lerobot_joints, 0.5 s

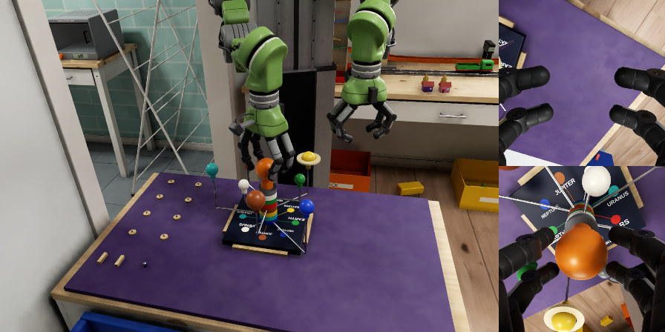R joints -5 -21 64 64 129 136 -85, 462 -165 958, 0 0 -100, -78 -63 0, 46, tips 18 -31 147, 18 31 146, -18 31 146, -18 -31 147. L joints -23 -19 50 85 112 157 51, 407 60 982, 0 0 -100, -11 99 0, 50, tips 19 33 132, 18 -33 132, -18 -33 132, -18 33 132. Torso joints 829. Base. Camera 1193 -239 1408, -85 4 -52, 8 99 -6
{"right_j1.pos": -5.0, "right_j2.pos": -21.0, "right_j3.pos": 63.5, "right_j4.pos": 63.8, "right_j5.pos": 129.2, "right_j6.pos": 135.5, "right_j7.pos": -84.8, "right_grip.pos": 37, "right_thumb_x.pos": 18.3, "right_thumb_y.pos": -31.0, "right_thumb_z.pos": 146.9, "right_index_x.pos": 18.4, "right_index_y.pos": 31.1, "right_index_z.pos": 146.3, "right_middle_x.pos": -18.4, "right_middle_y.pos": 30.9, "right_middle_z.pos": 146.2, "right_ring_x.pos": -18.4, "right_ring_y.pos": -30.7, "right_ring_z.pos": 146.8, "left_j1.pos": -22.9, "left_j2.pos": -19.1, "left_j3.pos": 50.4, "left_j4.pos": 84.8, "left_j5.pos": 112.0, "left_j6.pos": 157.1, "left_j7.pos": 51.2, "left_grip.pos": 40, "left_thumb_x.pos": 18.8, "left_thumb_y.pos": 32.8, "left_thumb_z.pos": 132.2, "left_index_x.pos": 18.4, "left_index_y.pos": -33.1, "left_index_z.pos": 131.8, "left_middle_x.pos": -18.4, "left_middle_y.pos": -32.9, "left_middle_z.pos": 131.9, "left_ring_x.pos": -18.4, "left_ring_y.pos": 33.1, "left_ring_z.pos": 131.8, "t1.pos": 829.2, "forward.pos": 0.0, "left.pos": 0.0, "turn_left.pos": 0.0}

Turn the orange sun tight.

{"right_j1.pos": -5.0, "right_j2.pos": -26.3, "right_j3.pos": 73.9, "right_j4.pos": 54.5, "right_j5.pos": 134.6, "right_j6.pos": 127.3, "right_j7.pos": -142.7, "right_grip.pos": 30, "right_thumb_x.pos": 18.3, "right_thumb_y.pos": -25.0, "right_thumb_z.pos": 146.9, "right_index_x.pos": 18.4, "right_index_y.pos": 27.1, "right_index_z.pos": 147.3, "right_middle_x.pos": -18.4, "right_middle_y.pos": 26.9, "right_middle_z.pos": 147.2, "right_ring_x.pos": -18.4, "right_ring_y.pos": -25.7, "right_ring_z.pos": 146.8, "left_j1.pos": -22.9, "left_j2.pos": -17.7, "left_j3.pos": 47.5, "left_j4.pos": 86.6, "left_j5.pos": 111.5, "left_j6.pos": 157.8, "left_j7.pos": 50.6, "left_grip.pos": 40, "left_thumb_x.pos": 18.7, "left_thumb_y.pos": 32.7, "left_thumb_z.pos": 132.2, "left_index_x.pos": 18.4, "left_index_y.pos": -33.4, "left_index_z.pos": 131.9, "left_middle_x.pos": -18.4, "left_middle_y.pos": -33.4, "left_middle_z.pos": 131.8, "left_ring_x.pos": -18.4, "left_ring_y.pos": 33.7, "left_ring_z.pos": 131.9, "t1.pos": 832.6, "forward.pos": 0.0, "left.pos": 0.1, "turn_left.pos": 0.0}
